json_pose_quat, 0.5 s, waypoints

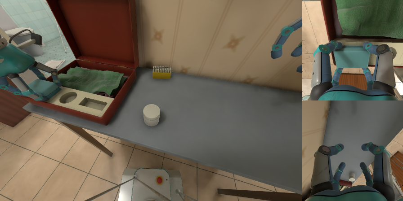R 359 -295 970, 0 1 -100, -83 55 1, 60, tips 0 -37 124, 36 0 123, 0 37 123, -37 0 123. L 371 347 856, 8 2 -100, 52 -86 2, 68, tips 0 41 123, 41 0 123, 0 -41 123, -41 0 123. Base. Head 2 50. Camera 153 3 1070, 64 2 -77, 3 -100 0
{"right": {"position": [0.359, -0.295, 0.970], "rotation": [0.001, -0.473, 0.881, 0.005], "gripper": 0.060, "thumb": [0.000, -0.037, 0.124], "index": [0.036, 0.000, 0.123], "middle": [0.000, 0.037, 0.123], "ring": [-0.037, 0.000, 0.123]}, "left": {"position": [0.371, 0.347, 0.856], "rotation": [0.002, -0.963, -0.268, -0.040], "gripper": 0.068, "thumb": [0.000, 0.041, 0.123], "index": [0.041, 0.000, 0.123], "middle": [0.000, -0.041, 0.123], "ring": [-0.041, 0.000, 0.123]}, "base": [0.000, 0.000, 0.000], "head": [0.034, 0.874]}

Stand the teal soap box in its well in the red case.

{"right": {"rotation": [0.000, -0.472, 0.881, 0.006], "index": [0.037, 0.000, 0.123]}, "left": {"position": [0.371, 0.347, 0.873], "rotation": [0.001, -0.963, -0.267, -0.040], "gripper": 0.083, "thumb": [0.000, 0.048, 0.123], "index": [0.048, 0.000, 0.123], "middle": [0.000, -0.048, 0.123], "ring": [-0.052, 0.000, 0.123]}}
